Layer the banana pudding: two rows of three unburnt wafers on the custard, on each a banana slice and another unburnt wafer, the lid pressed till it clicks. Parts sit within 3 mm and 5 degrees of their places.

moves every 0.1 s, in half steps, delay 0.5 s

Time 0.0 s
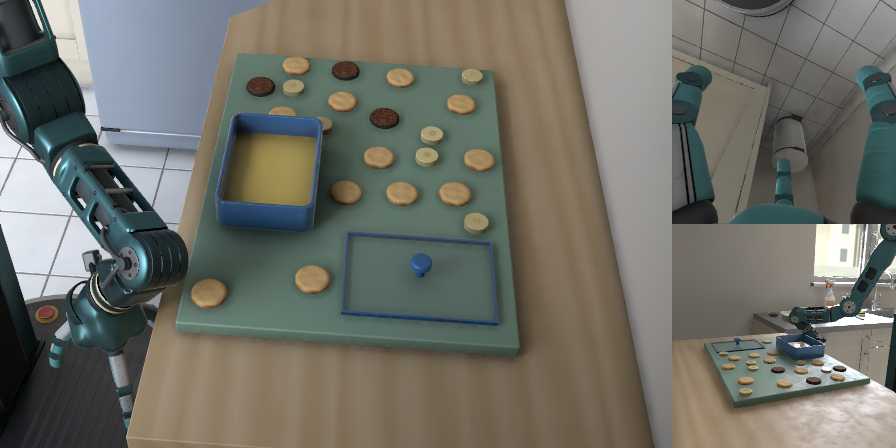C545 R443757432500600500599500484148t500416653i573542653m427542653e421683480

hold
R500494500
R500480500e500482500
R500464500e500464500
R500452500e500454500
R500448500e499456502
R500450500e499458502
R500456500e500458500
R499468502e501456498
Re503468497
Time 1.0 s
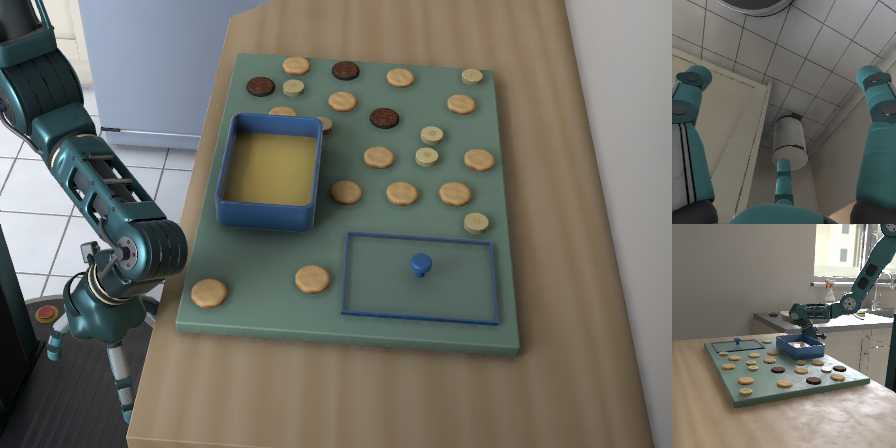C545 R443752432500600500599500484148t500416653i573542653m427542653e421680480

R500498500
hold
hold
hold
hold
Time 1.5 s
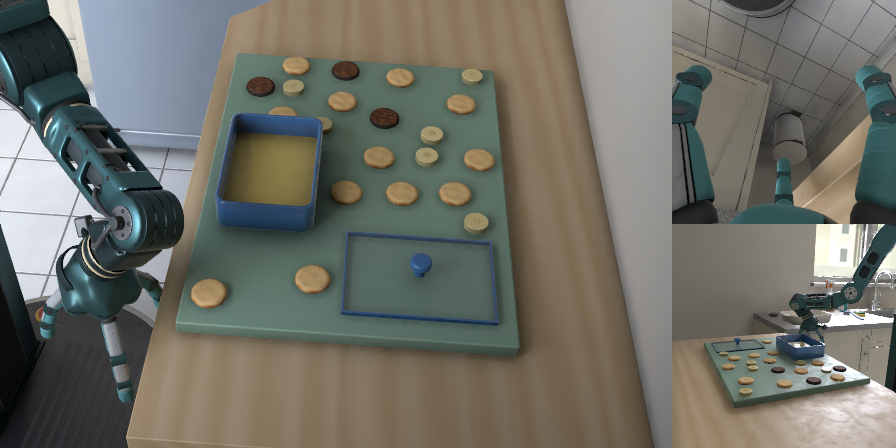C545 R443740433500600500599500484148t500416653i573542653m427542653e421668480

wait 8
R497498500498502496500t500503500i498499500m502499500
R493498502498504493500t500508500i493496500m507496500
R485498506497506487500t500512500i490494500m510494500
R479496509496510483500t500511500i490494500m510494500
R473494511493514481500t500508500i491495500m509495500
R469490515491520479500t500505500i491495500m509495500
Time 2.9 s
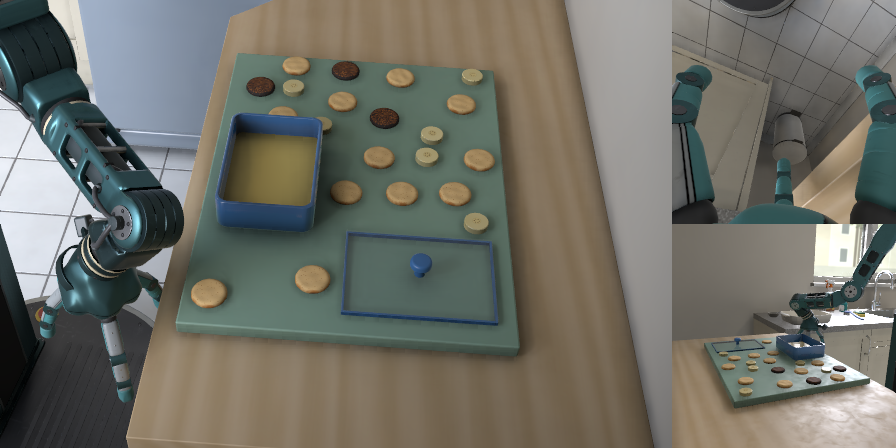C545 R443741432500600500599500484148t500416653i573542653m427542653e421667480

R466486519491524477500t500504500i491495500m509495500
R466484521488528477500t500505500i491495500m509495500
R471480522488530480500t500507500i491495500m509495500
R475478523490530481500t500508500i490494500m510494500
R481476523490532481500t500508500i490494500m510494500
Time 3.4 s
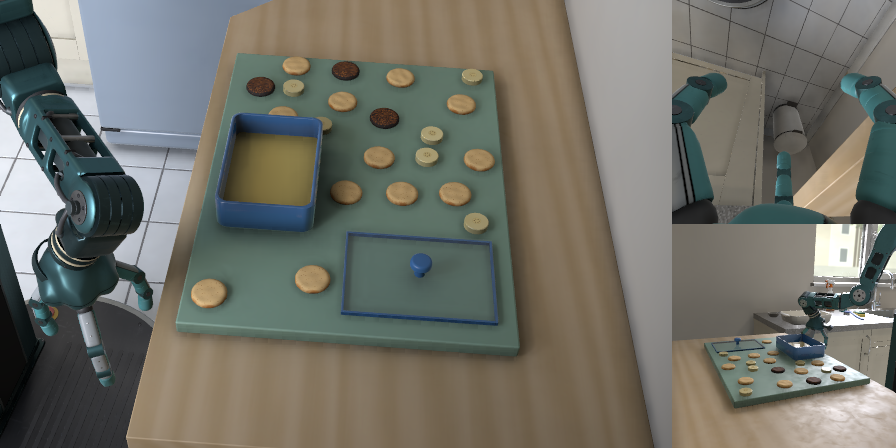C545 R439739434513599495596486475121t500431653i560534653m440534653e414670487

R488476521490534481500t500508500i490494499m510494499
R493472518493532481500t500508499i490494493m510494493
R497470516493532481500t500508500i489494489m511494489
R504466514494532482500t500509500i490494485m510494485
R510464513494534482500t500512494i496498493m504498493
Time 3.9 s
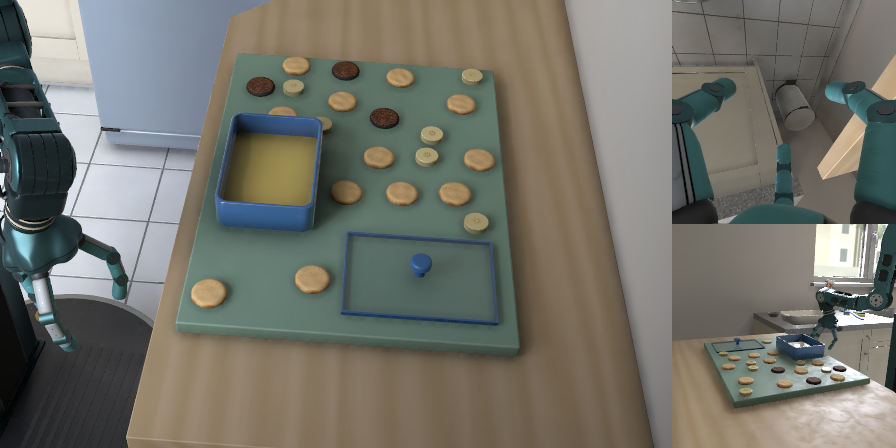C545 R432734439529594480582465454094t500440653i546527653m454527653e403674502

R517462511495532481500t500512491i497498494m503498494
R522460508497532479500t500511487
R530458504497532479500t500509492i497498497m503498497
R536456504498530477500t500510498i490494494m510494494
R544454503502530476500t500499500i501500500m499500500
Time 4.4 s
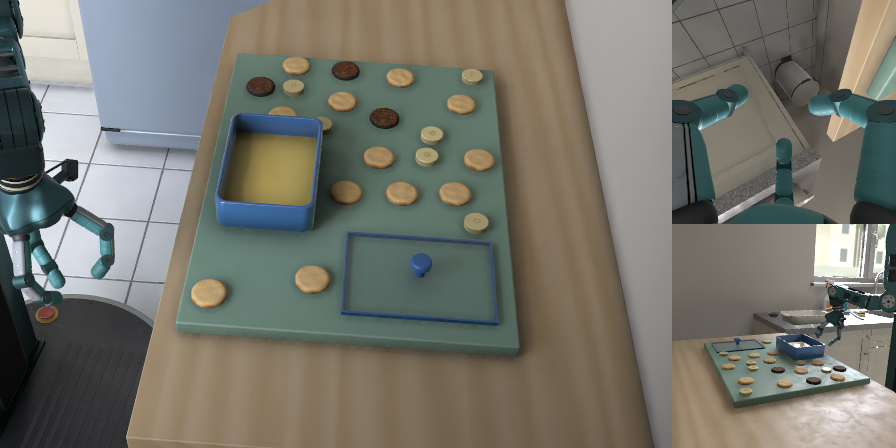C545 R431726443535586463558449436060t500452653i529517640m471517640e397674514

R553454503505530475500t500500497i502501501m498501501
R561454502509528476500t500498496
R567456504512528476500
R571460505515528479500t500500498i501501500
R577466508520526480500t500500499
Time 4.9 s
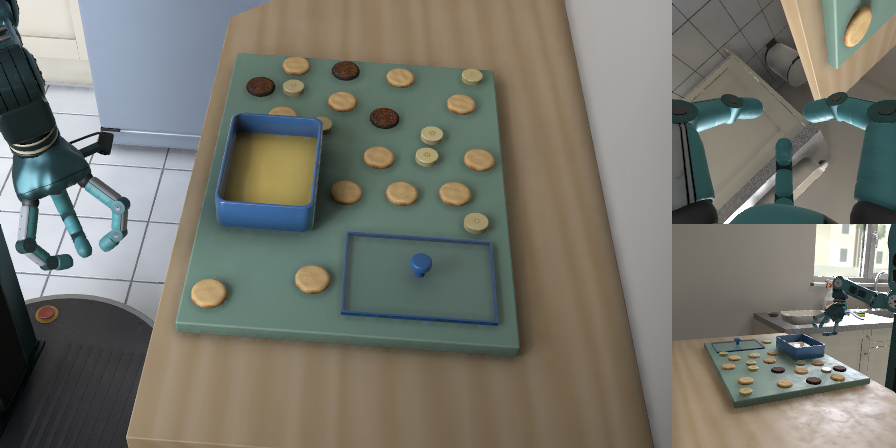C545 R438715445538578450527439425040t500470641i523514634m477514634e395674519

R585470511526524485500
R586476515530522489500
R588482517532520493500
R587488518533518499500
R587490521533516504500
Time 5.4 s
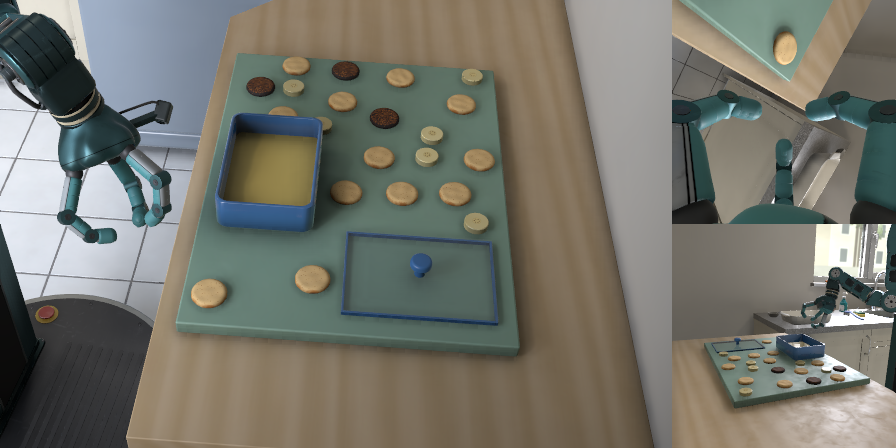C545 R455703446540575447494445417047t500468637i527516636m473516637e396674513

R586494522535516508500
R584498524534514513500
R582502524531510519500
R580506523529506522500
R577508523526502525500
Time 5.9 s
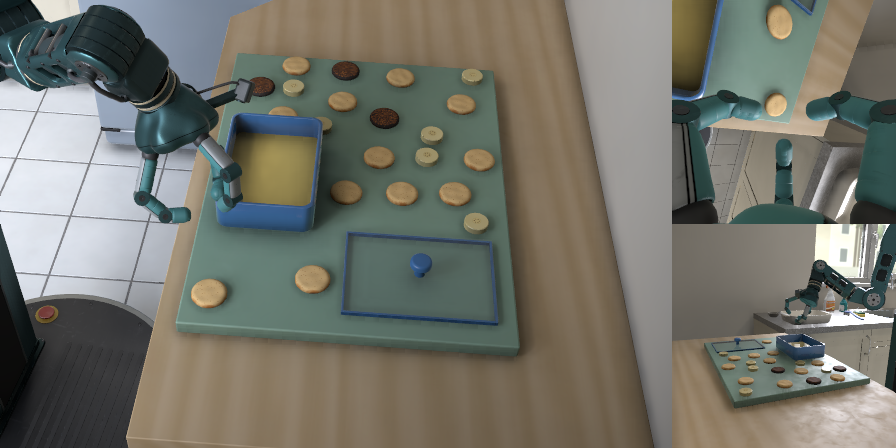C545 R478699450536585462475470408047t500468637i528516636m473516637e409673499

R566512521523498525500
R554516519519496521500
R538518517514494517500
R524516515510492513500
R514512509506492508500
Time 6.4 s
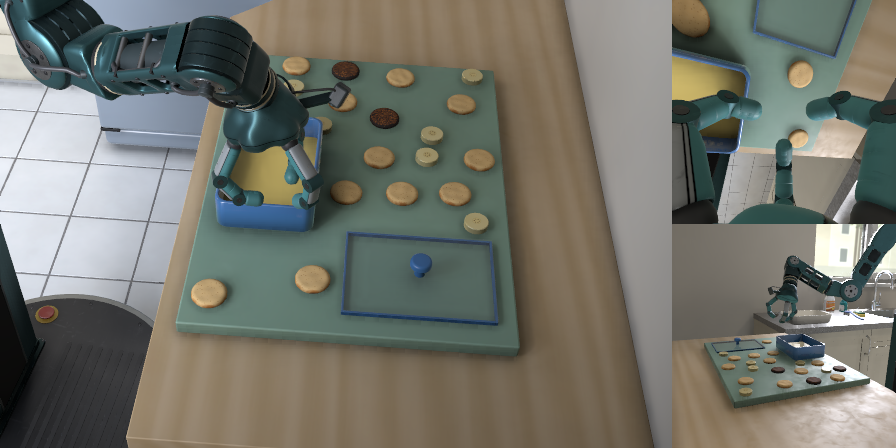C545 R499699457518597485468491406047t500468637i528516636m473516637e430666486

R508508506503494505500
hold
hold
hold
B501500501
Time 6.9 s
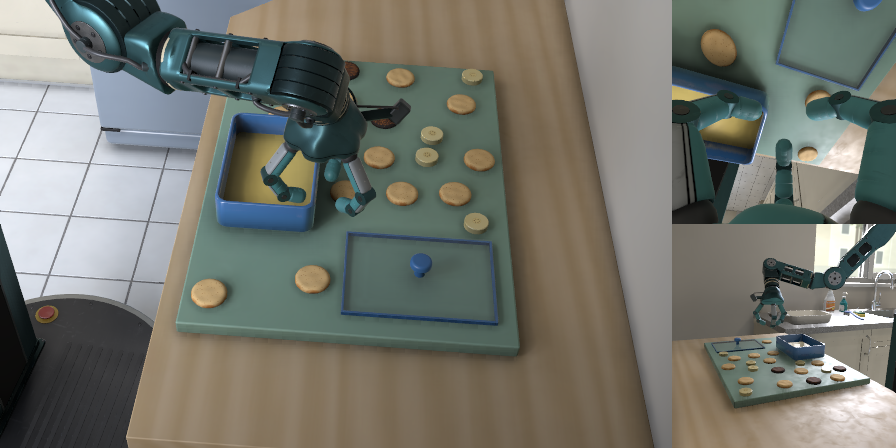C545 R510704462501600499473499404047t500468637i528516636m473516637e448653479

B505500508
B514500521
R504500501 B524501537
R509504502500500500500 B533502551
B541502562
R507504504 B546503569
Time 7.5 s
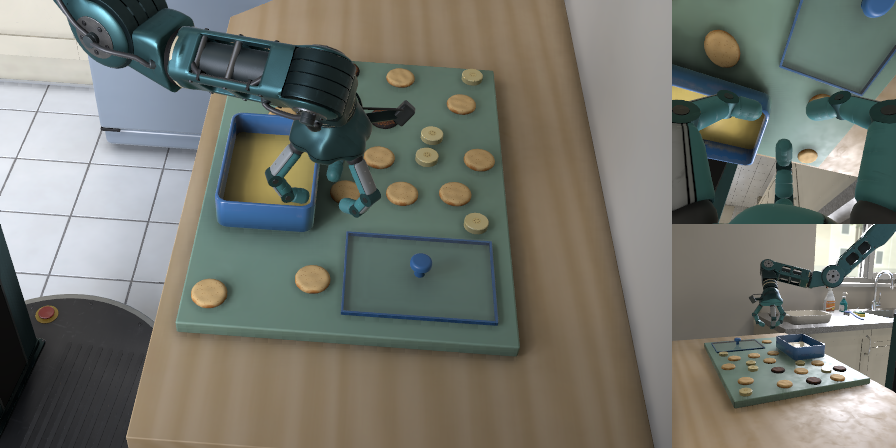C545 R511704462500600500475500403047t500468637i528516636m473516637e450651479

B549503574
R499498504 B549503575
B548503572
B543503567
B537502556
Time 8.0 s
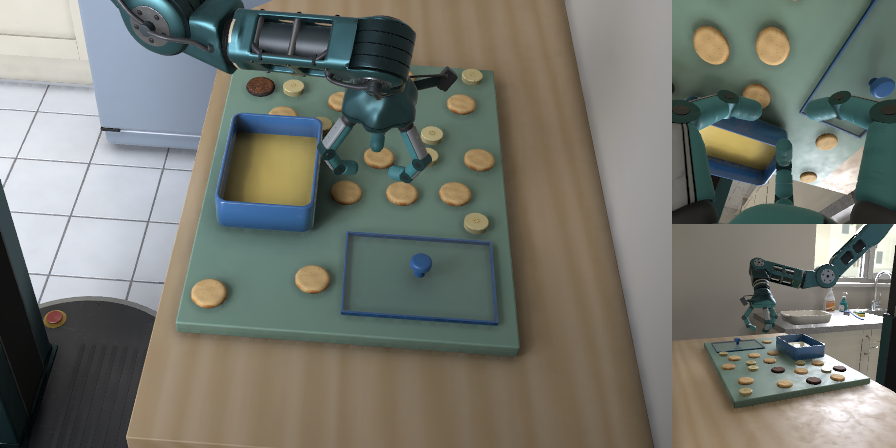C545 R529704480500600500489500401047t500468637i528516636m473516637e467652488

B529502543
R495498496 B520501529
B509501514
R495496493
R495496493
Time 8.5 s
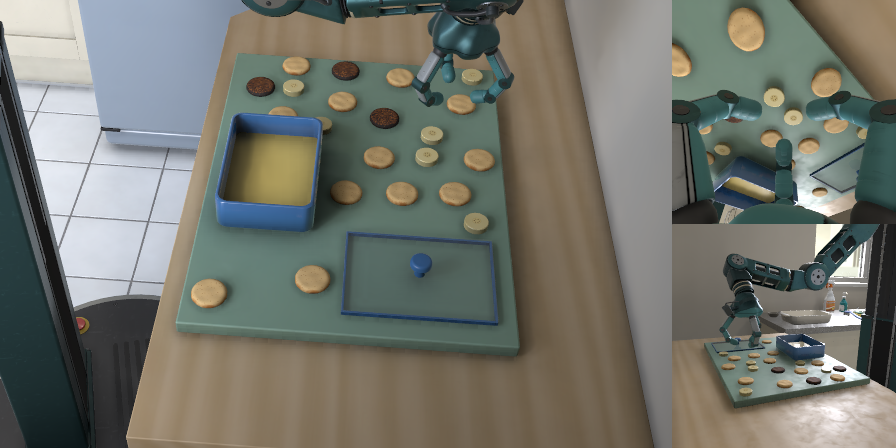C545 R558704520500600500515500401047t500468637i528516636m473516637e495652510

hold
hold
hold
hold
hold
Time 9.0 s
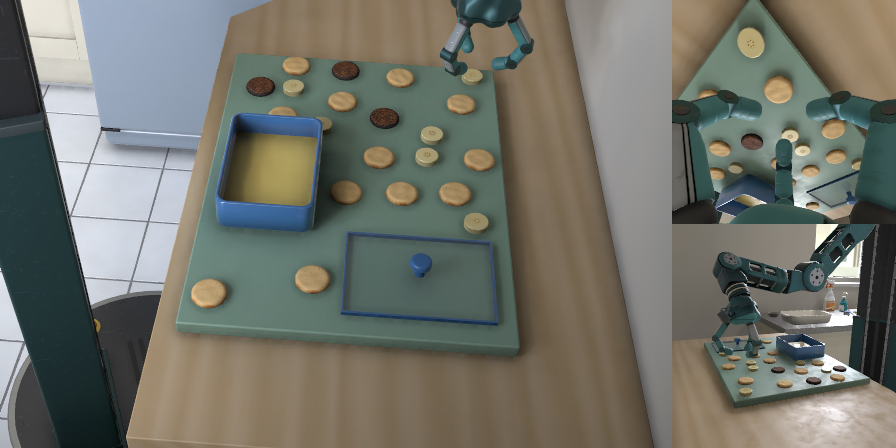C545 R565704535500600500524500403047t500468637i528516636m473516637e503652520

hold
R498498499500504500500 B500500500
R500500500500508500500
R499502502500514500500
R499504502500518500500
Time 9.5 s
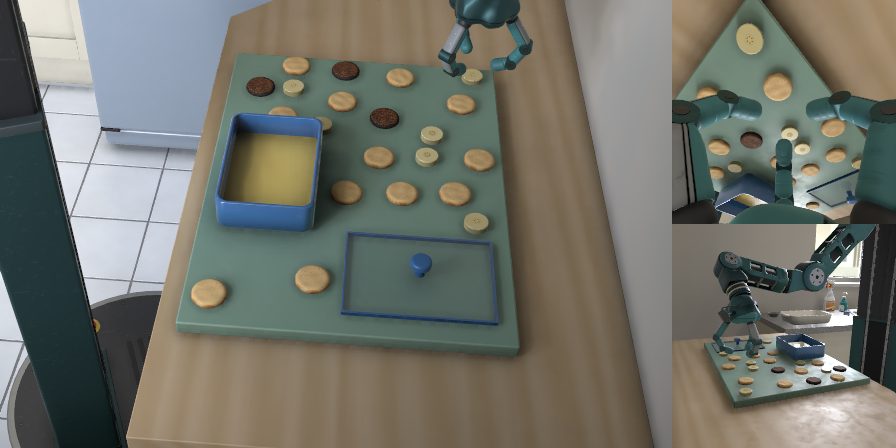C545 R565704535500600500524500403047t500468637i528516636m473516637e503652520

R496508502500524500500
R494510500500530500500
R496514502500534500500
R496518502500536500500
R496522502500536500500
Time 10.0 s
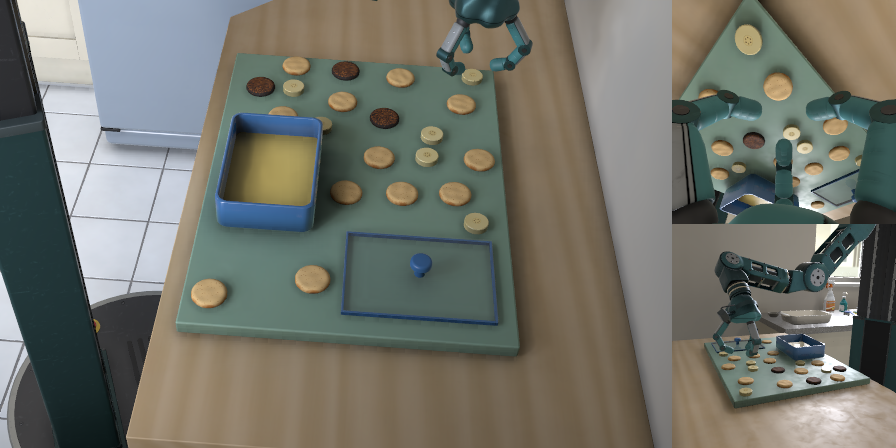C545 R565704535500600500519500402047t500468637i528516636m473516637e502652520

R496526502500536500500
R496526502500536500500
R496526502500536497500
R496528502498536499500
R496528502500536500500
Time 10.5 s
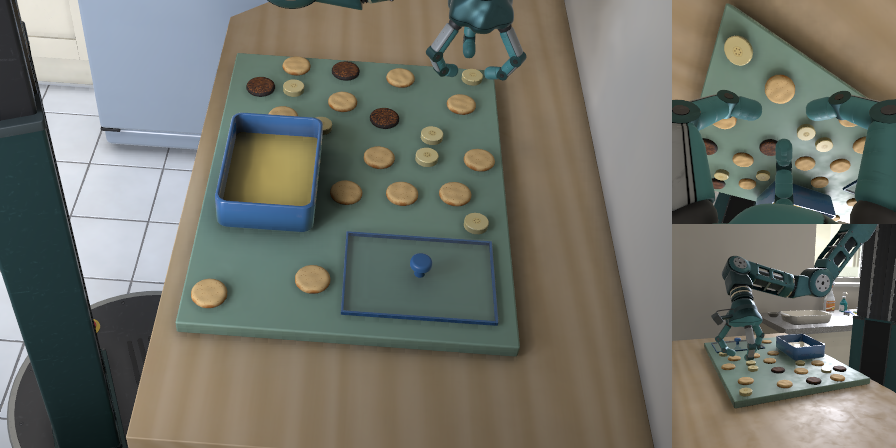C545 R564707535500600500492500400047t500468637i528516636m473516637e497657520

R496528502500534500500
R496528502500530500500
R499526502498524499500
R497524500498518499500
R497520500501512498500
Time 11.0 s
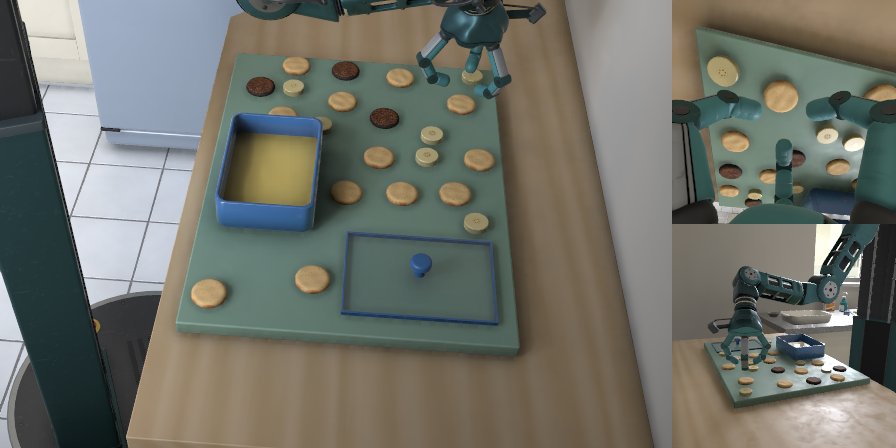C545 R563714535500600500460500408047t500468637i528516636m473516637e490662521

R500514500501506498500
R500508500500502500500
hold
hold
R506500502
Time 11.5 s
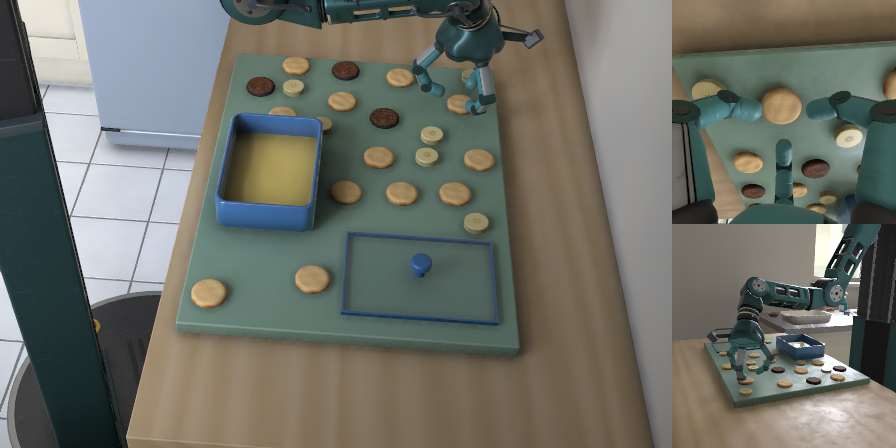C545 R562721536500600500439500421047t500468637i528516636m473516637e485664522

R510500503
R510506503
R504510501
R500512500
R500510500
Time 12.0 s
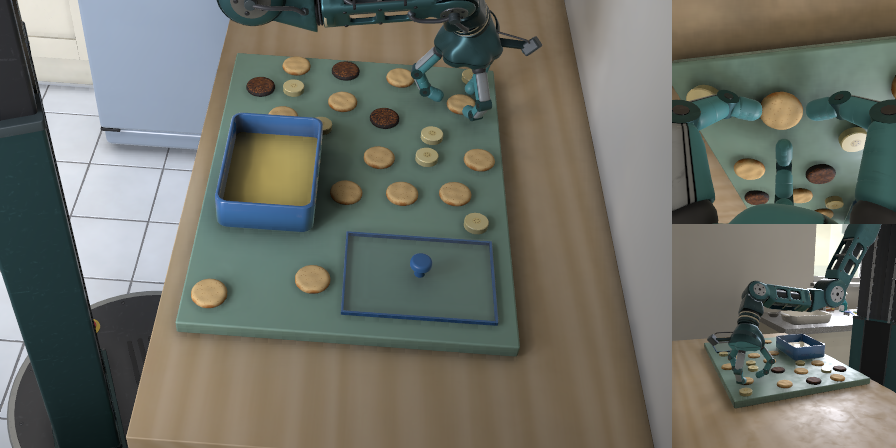C545 R562723536500600500437500423047t500468637i528516636m473516637e485665522

hold
hold
Rt500502500i498499500m502499500
Rt500504500i496498500m504497500
Rt500504500
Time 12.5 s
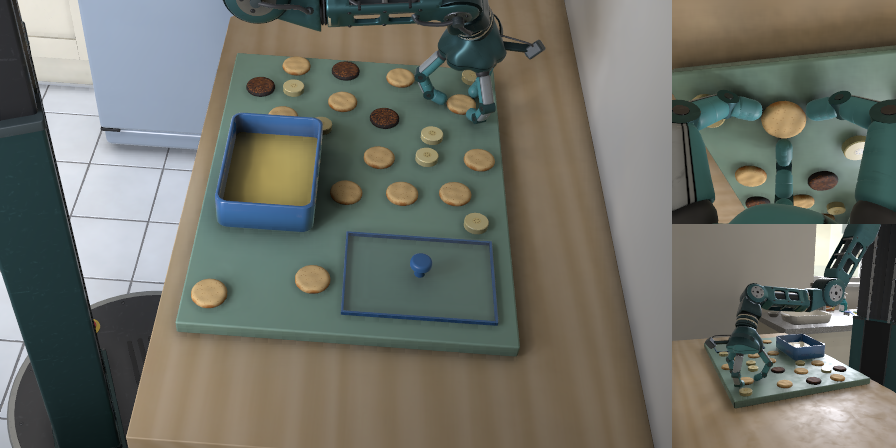C545 R563725536500600500437500423047t500468637i528516636m473516637e486664522

Rt500504500i496498500m504498500
Rt500505500i496498500m504497500
Rt500501499i498499499m502499499
Rt500503498i496497497m505497497
hold
Rt500503499i496498498
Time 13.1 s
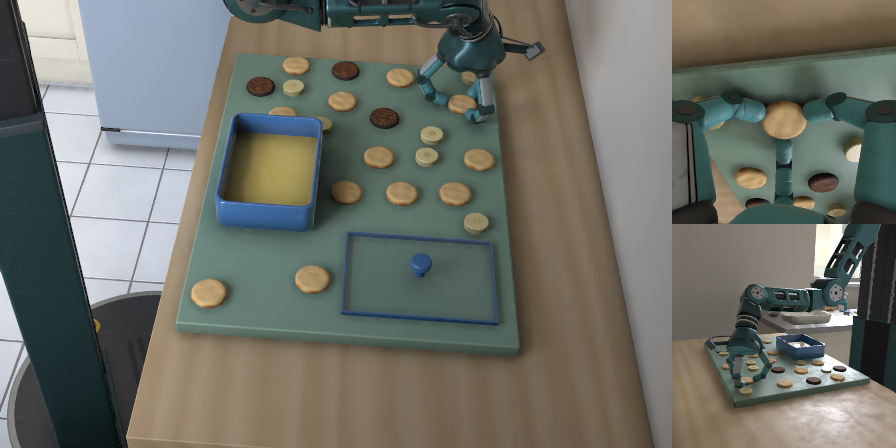C545 R564725536500600500437500423040t500471637i525514636m476514637e486664522

R497496497
R492490494
R479482485499504502500
R467476474497508500500
R448476462493518502500
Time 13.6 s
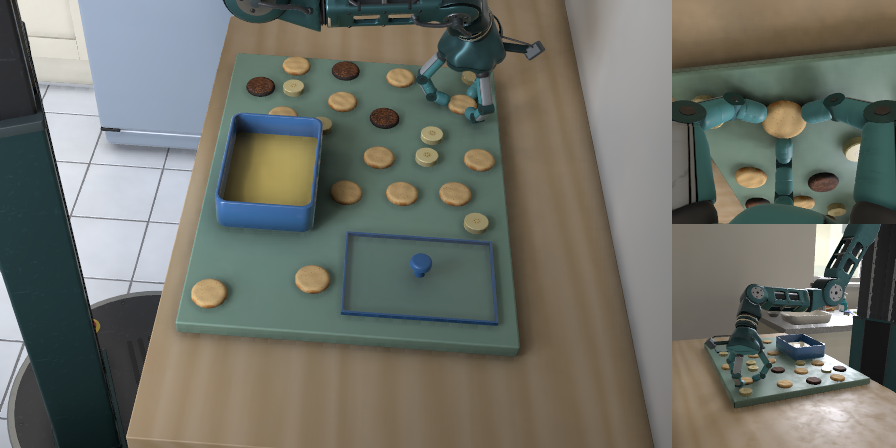C545 R564725536500600500437500423037t500473636i524514636m477513636e486664522

R436476454489528504500
R429478448486534504500
R427478447486534504500
R426478445486534504500
R425478443486534504500
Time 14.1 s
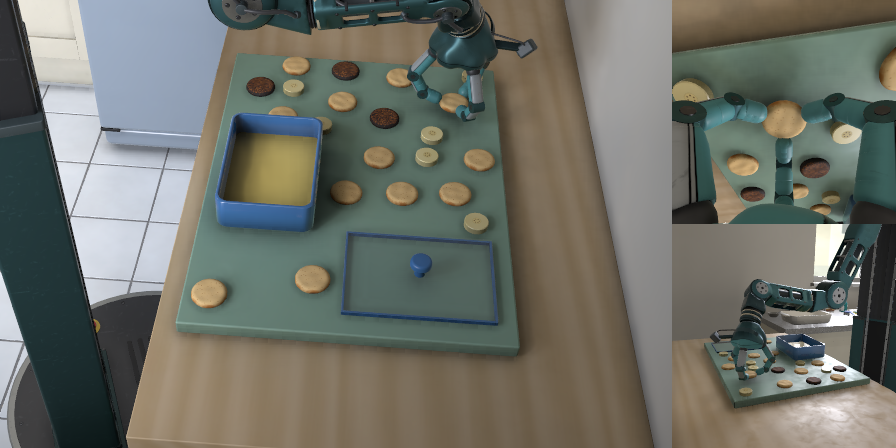C545 R558721532500600499434499425037t500473636i524514636m477513636e482666521

R424480441486534504500
R421480441485534506500
R421480441485534506500
R423480443485534506500
R423482443485536506500
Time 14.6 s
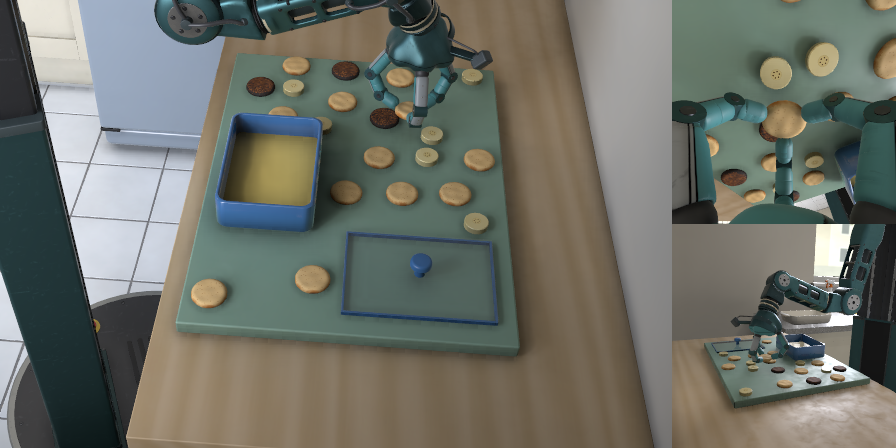C545 R539715518495599488415490449037t500473636i524514636m477513636e465672520

R424482441486534504500
R424484441486534504500
R425486443485534506500
R424488444485534506500
R427490444485534506500
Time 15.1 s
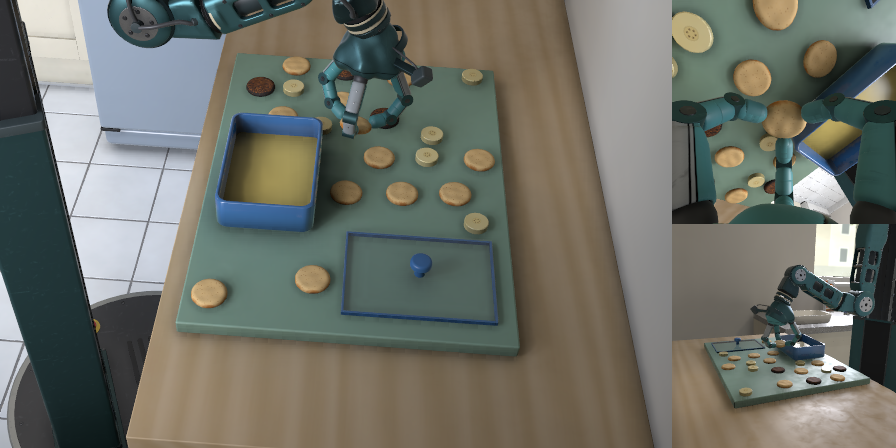C545 R519710503487597479404482479037t500473636i524514636m477513636e450674521

R429494445485534506500
R433500449486532504500
R442514457490522502500
R456524465493512502500
R474526481
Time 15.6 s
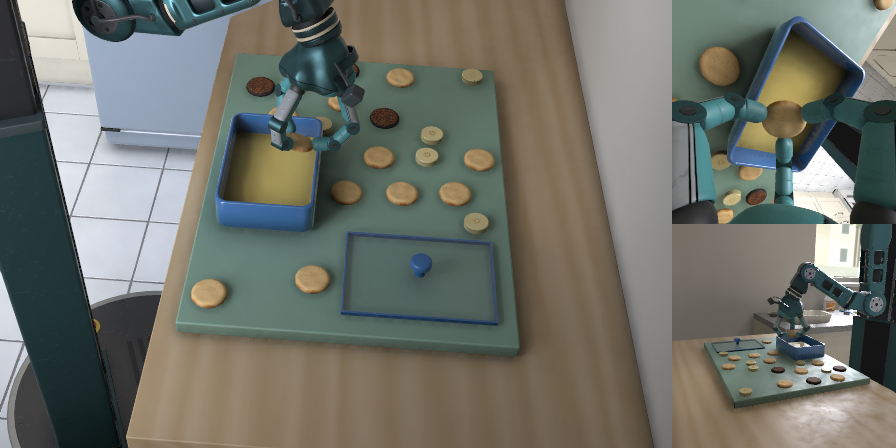C545 R498706488476593474403478512037t500473636i524514636m477513636e438674524

R489522491
R498512499
hold
hold
R500500500
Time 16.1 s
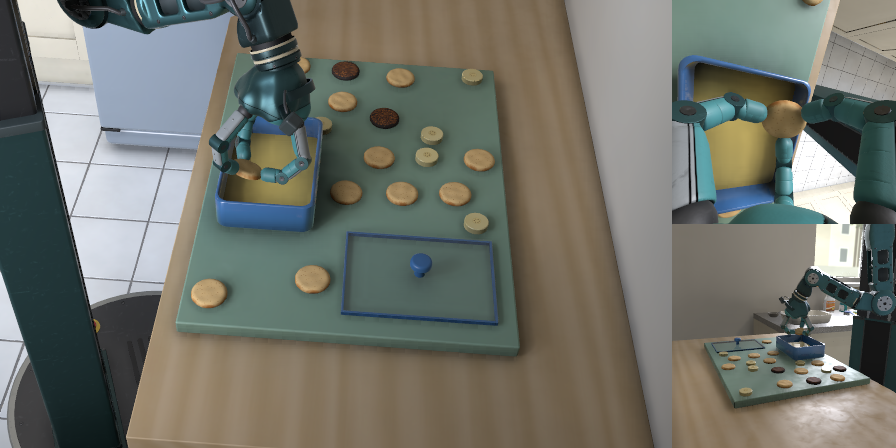C545 R483709477468590472408478534037t500473636i524514636m477513636e431673529

R501500498
R506500500
R511502499
R508510499
R504520498
R500530500
R499532502
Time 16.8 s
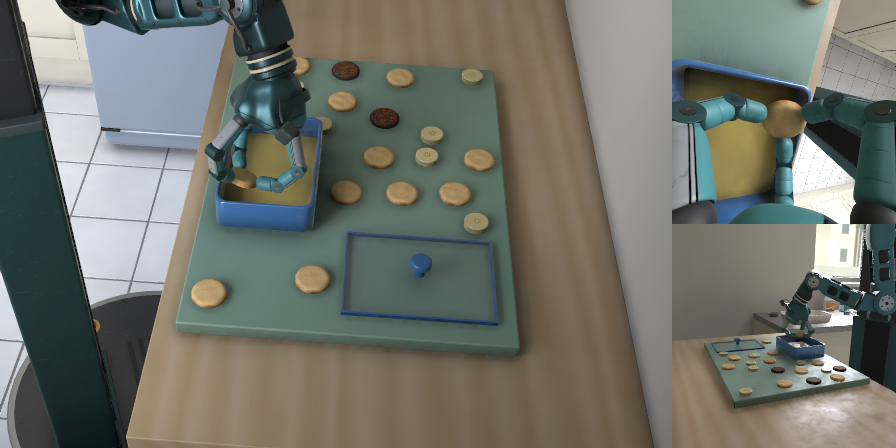C545 R483711476468590471408478533037t500473636i524514636m477513636e430673530

R500524500
R500514500i497498499m503499499
R500508500t500501500i499499500m501500500
Rt500499500i501500500m499500500
Rt500498500i501501500m499501500
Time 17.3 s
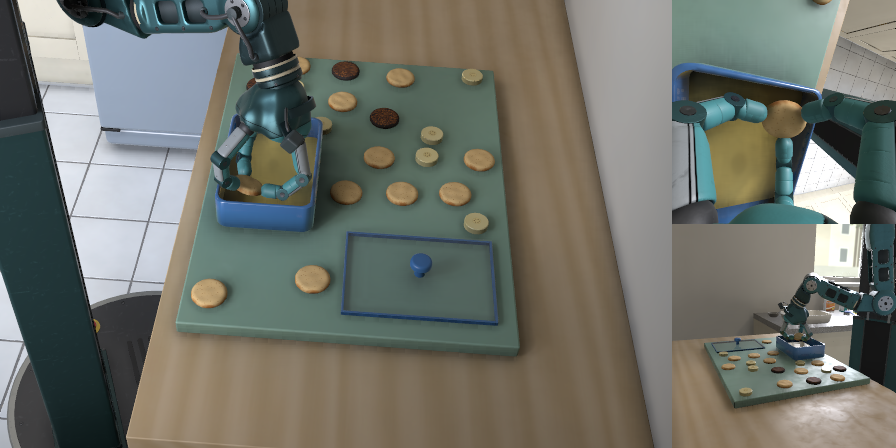C545 R484715476468590471408478533037t500473636i524514636m477513636e430673530

Rt500497500i502501500m498501500
Rm498501500
Rm498501500
hold
R502498501
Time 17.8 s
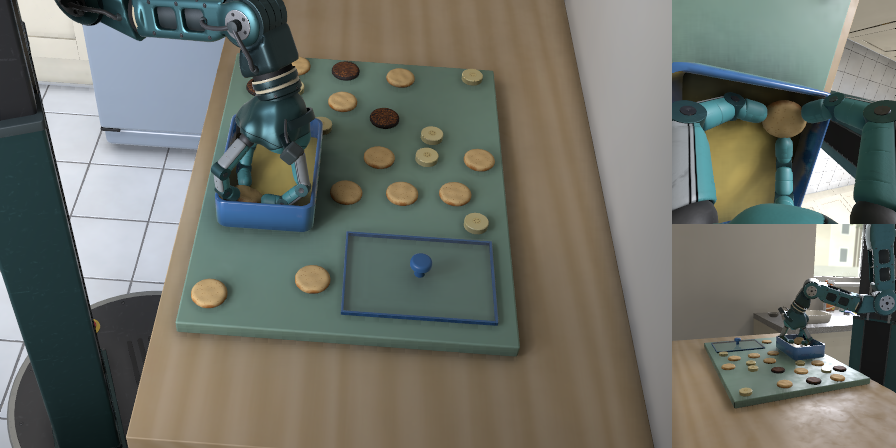C545 R484719476468590471408478533038t500473637i524514636m477513636e430673530

R502490501501498498500
R503482503504496498500
R505474512505490497500
R512468526508484496500
R524468549512476495500
R537472571516472493500
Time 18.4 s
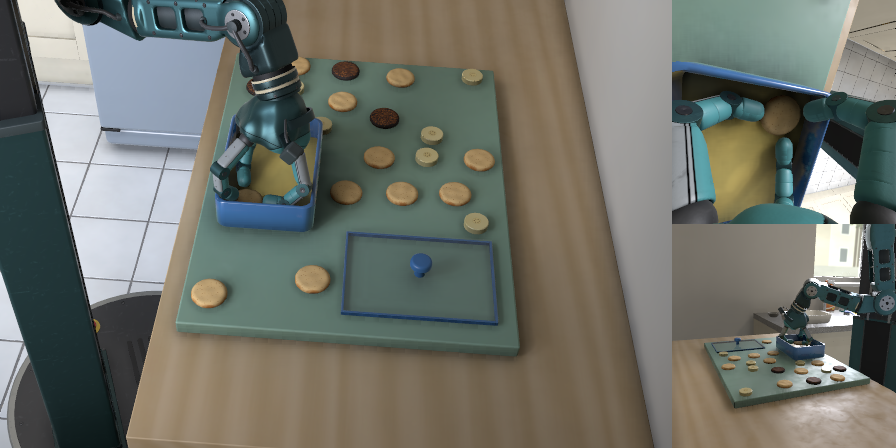C545 R484718476468590471408478533043t500470636i526515636m474515636e430673530

R543480586516472493500
R546486588516474493500
R547492590516474493500
R547496590514474493500t500498500i502501500m498501500
R548500592514474493500
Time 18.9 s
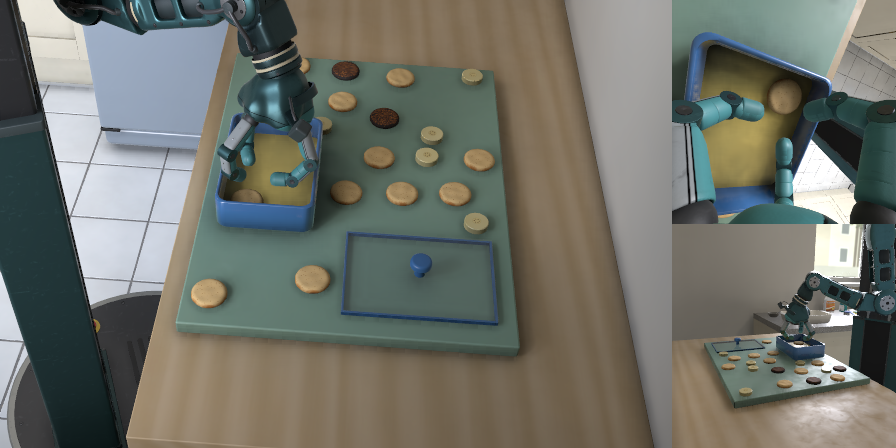C545 R487712482474593474404479521043t500470636i526515636m474515636e429672530

R548502592516474493500
R546508591516474493500
R547514590516474493500
R544528584518472491500
R542540574518472491500
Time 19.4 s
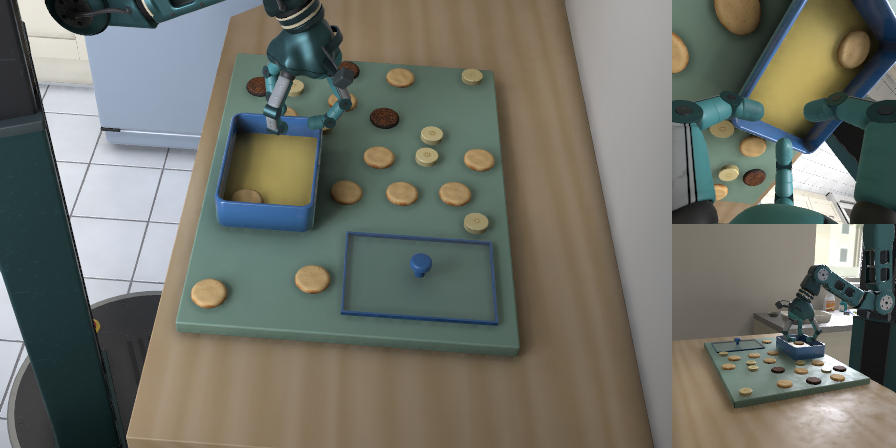C545 R499708504486597481401484495044t500470636i526515636m474515636e429673524

R529550553515476492500
R517552530511482493500
R505542512508490496500
R503528503504494498500
R501514498
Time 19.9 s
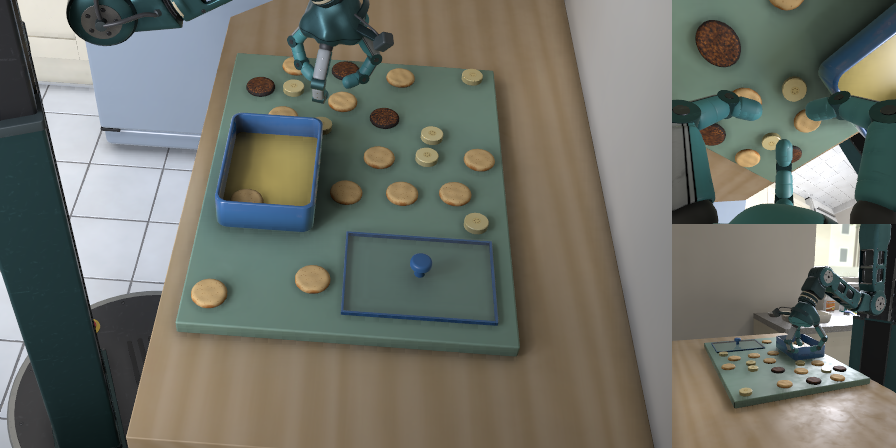C545 R512712528495600492405493469047t500468636i528516636m472516636e436674521

R498506499501500498500
hold
hold
R507498498
R513500497
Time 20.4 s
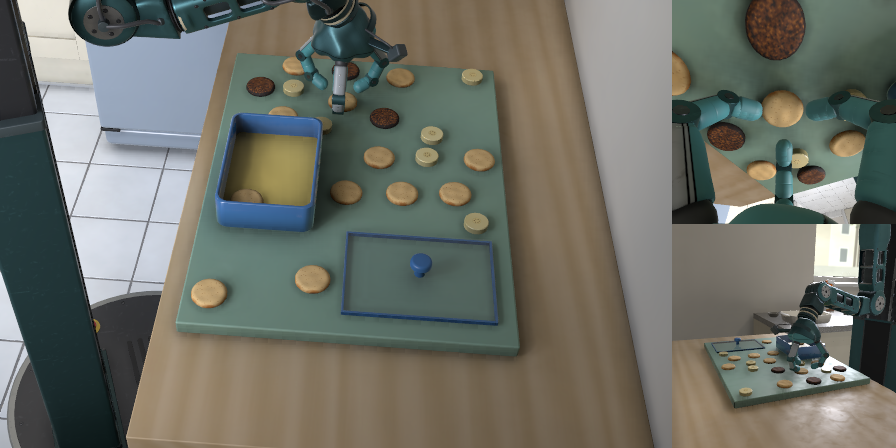C545 R516722536500600500410499455047t500468636i528516636m472516636e436674521

R511504499
R504510501
R500510500
R498508499
R500504500
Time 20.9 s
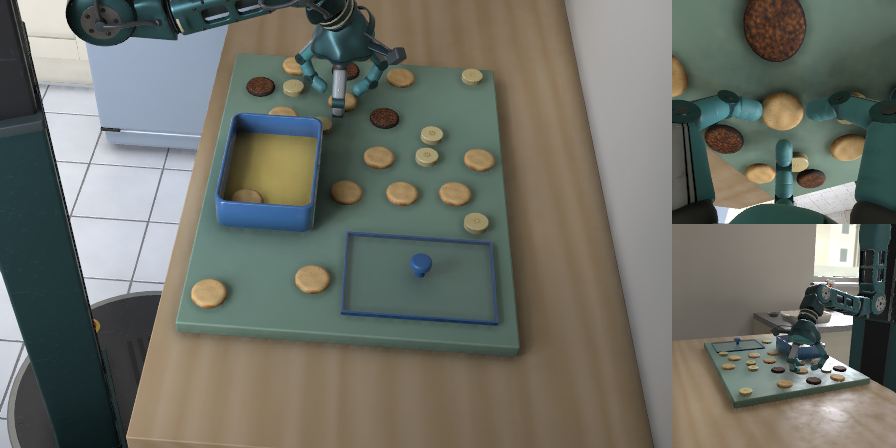C545 R516723536500600500410500455047t500468636i528516636m472516636e435674521

R500502500
hold
Rt500502500i498499500m502499500
Rt500504500i496498500m504498500
hold
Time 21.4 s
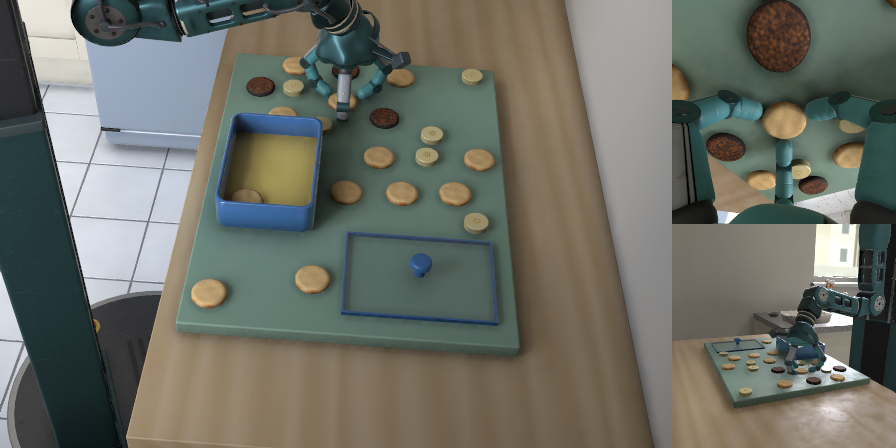C545 R518725536500600500410500455047t500468636i528516636m472516636e436674521

Rt500505500i496498500m504498500
Rt500505500i496498500m504498500
Ri496498500m504498500
Rt500500499i498499499m502499499
Rt500501498i495497497m505497497
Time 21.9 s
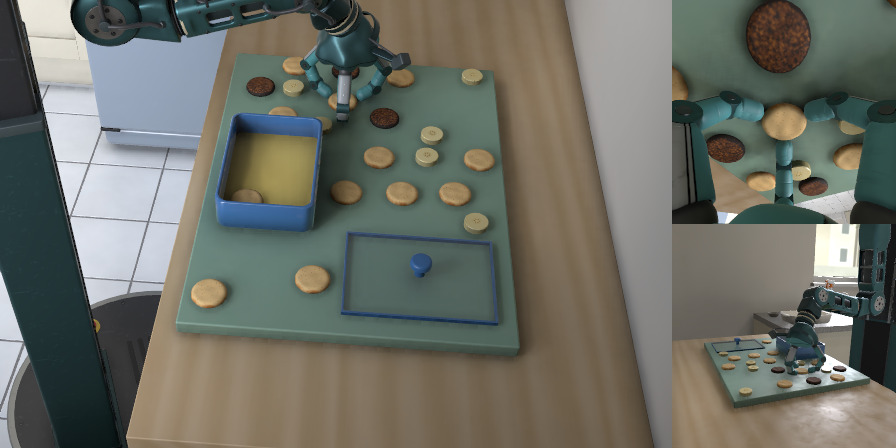C545 R518725536500600500410500455042t500471636i525515636m474515636e436674521

hold
R500494500
R497486497501498498500
R492470488505496494500t500502499
R485456474506492490500
R472448453510488485500
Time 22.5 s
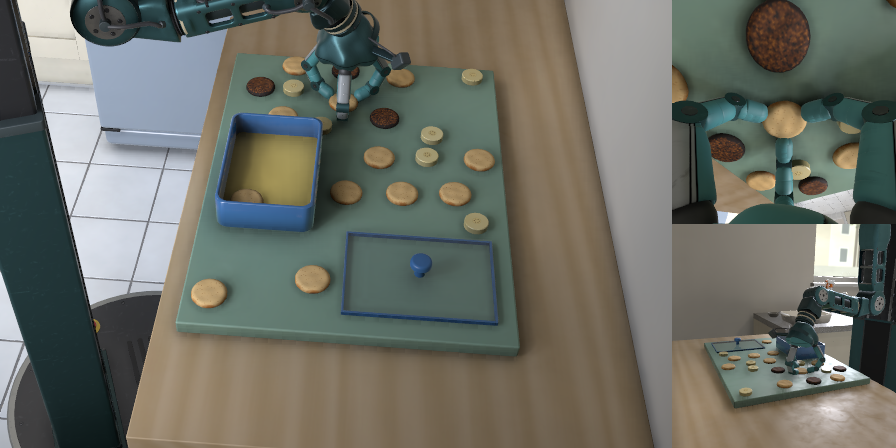C545 R518725536500600500410500456037t500473636i523514637m476514637e436674521

R460446435513486482500
R455448426515486479500
R457454424514484478500
R457466424514484478500
R457476424514484480500
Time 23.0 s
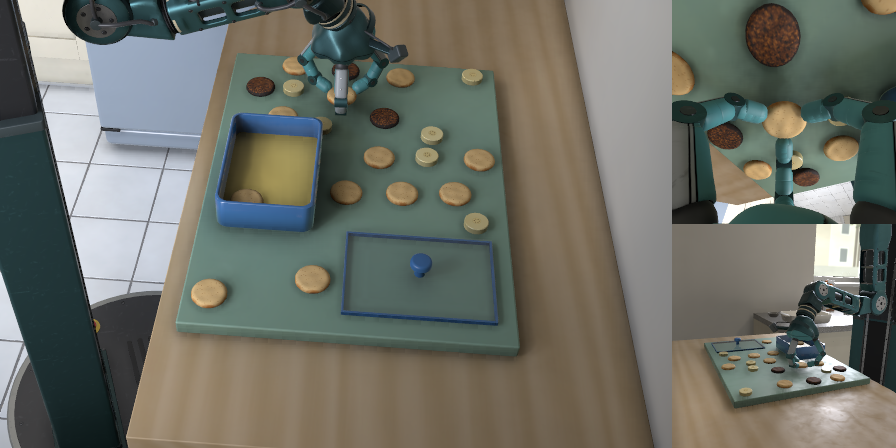C545 R516719533504600503412505453037t500473636i523513637m476514637e433674521

R461494431513484482500
R470518443511486483500
R480530462509490489500
R489528483505494494500
R495518496
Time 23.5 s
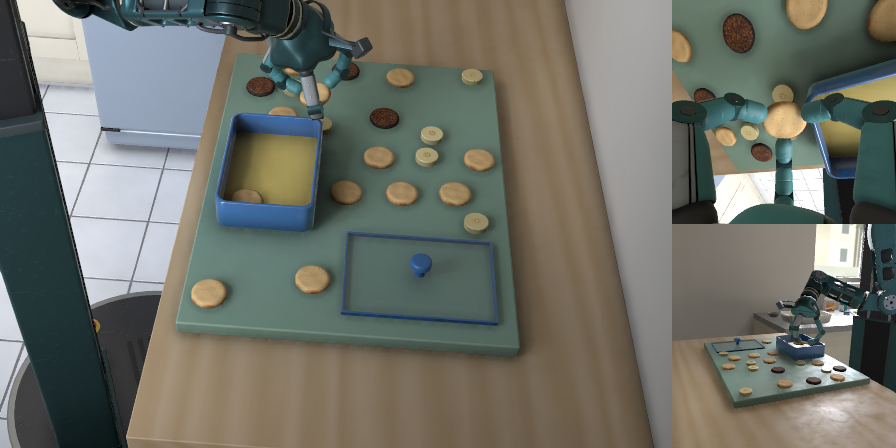C545 R506707515522596517422528444037t500473636i523513637m476514637e428672535

R499510502
hold
hold
hold
R505500494
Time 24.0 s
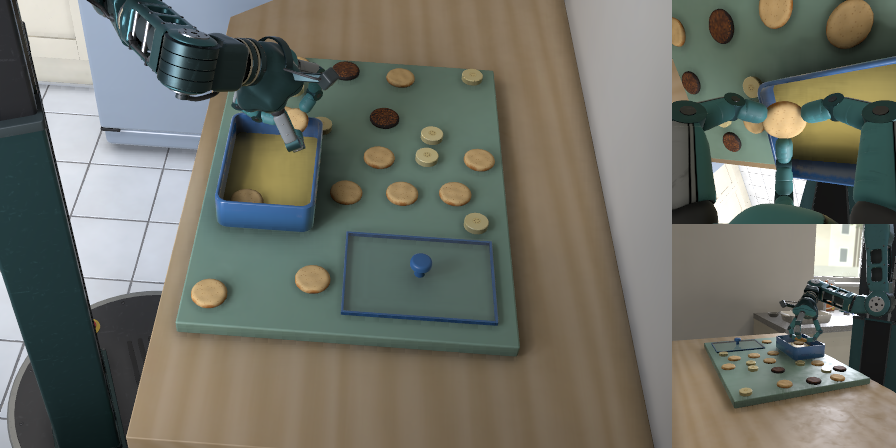C545 R499709504533590528433543440037t500473636i523513637m477514637e438673535

R509500492
R508510494
R503520497
R500528500
R500528500
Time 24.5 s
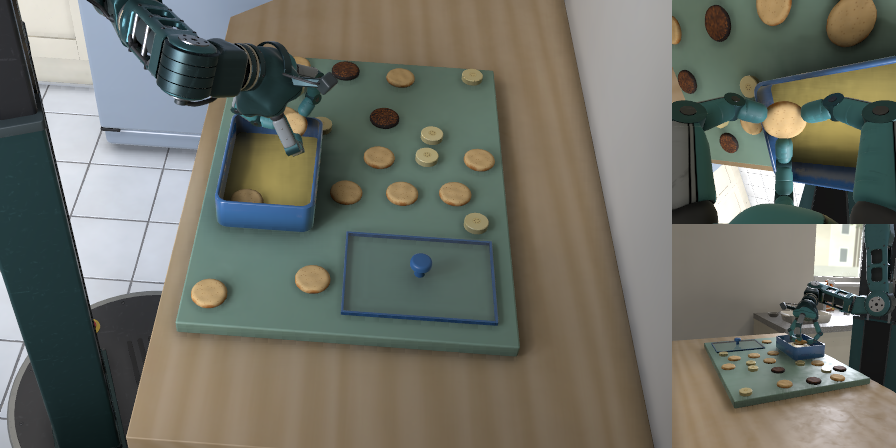C545 R499711504533590528433543439037t500473636i523513637m477514637e438673535

R500522500
R500514500t500501500i497498498m504498498
Ri499499499m501499499
Rt500499500i501500500m499500500
Rt500498500i501501500m499501500
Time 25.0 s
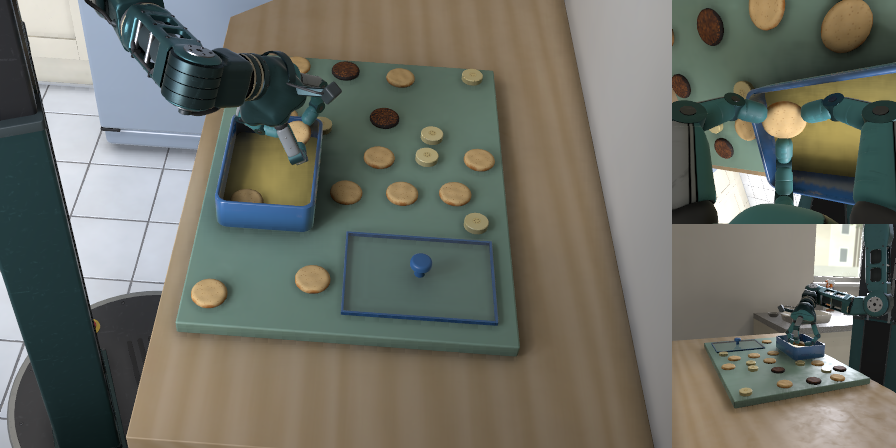C545 R500714502533590528433543439037t500473636i523513637m477514637e439673534

Rt500497500i502501500m498501500
Ri502501500m498501500
Ri502501500m498501500
hold
hold
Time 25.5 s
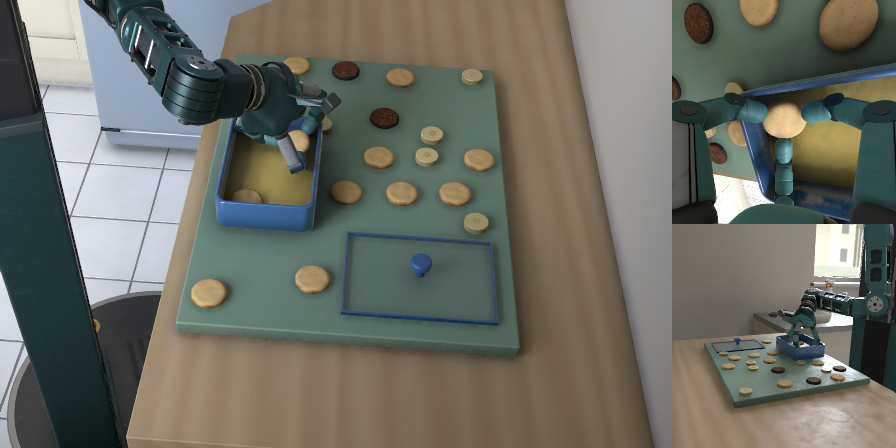C545 R500718502533590528433543439038t500473636i524514636m476514637e439673534

R500492500
R502480501499500502500
R510460501498504506500
R520446501495506509500
R544446503489512517500
R567458507485516524500t500498500i502501500m498501500
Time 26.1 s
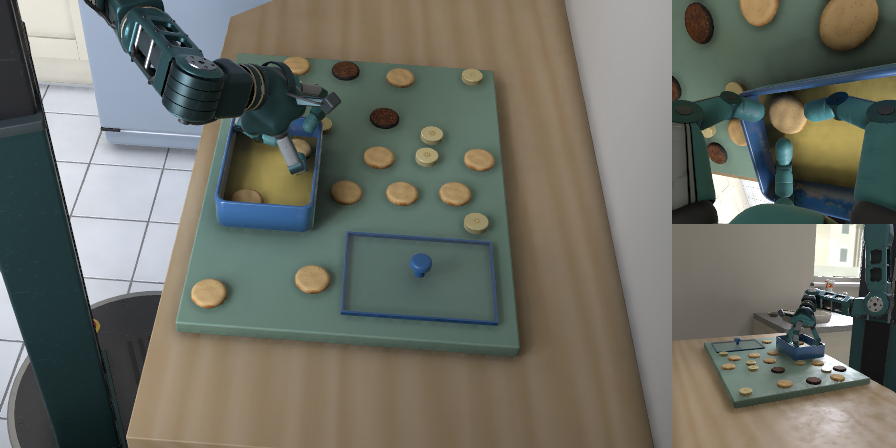C545 R500718502533590528433543439043t500470636i526515637m474515637e439673534

R582482509482520527500
R586508507481520526500t500498500
R584536508482520524500
R577556508484518523500
R556566505487514518500
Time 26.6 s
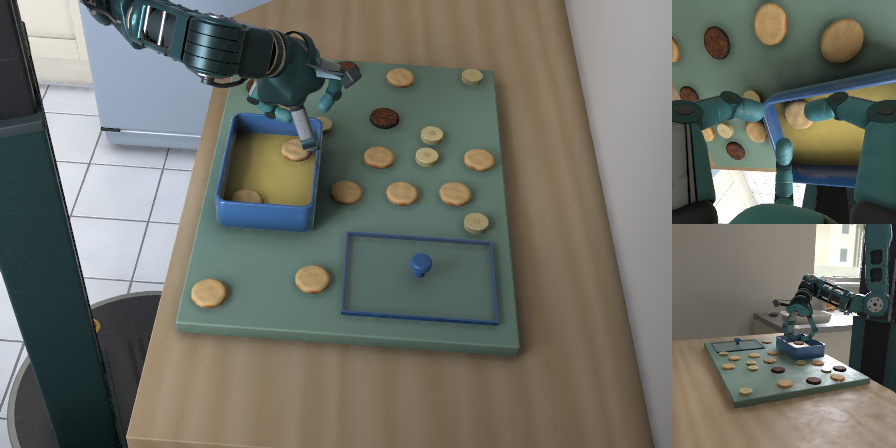C545 R504708503527594523427535441044t500470636i526515637m474515637e438674531

R531564503491510511500
R510550501495506506500
R501532498
R500516500
R500506500
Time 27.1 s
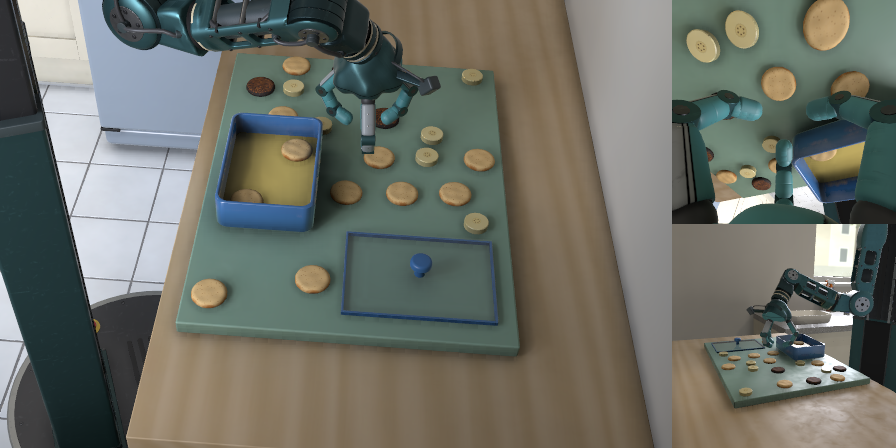C545 R527713504504600503412505452048t500468636i528516637m472516637e449674520

hold
hold
R505500497
R509500495
R508504496
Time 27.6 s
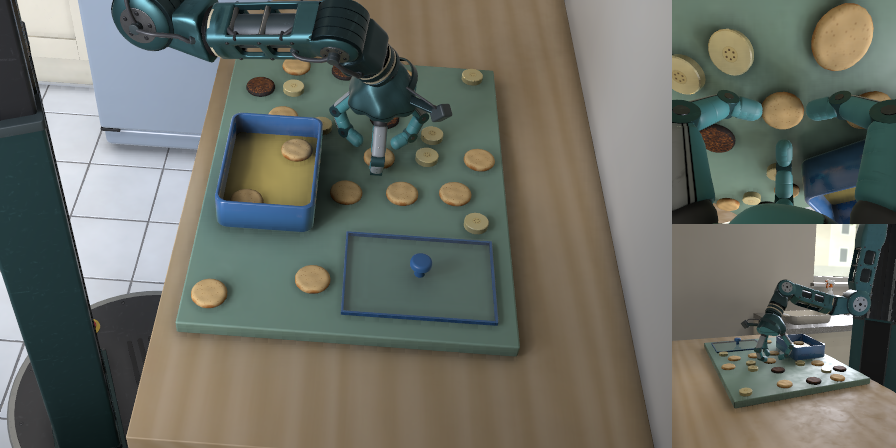C545 R529723504500600500410500455048t500468636i528516637m472516637e452674519

R503512500
R500512500
R500510500
hold
hold
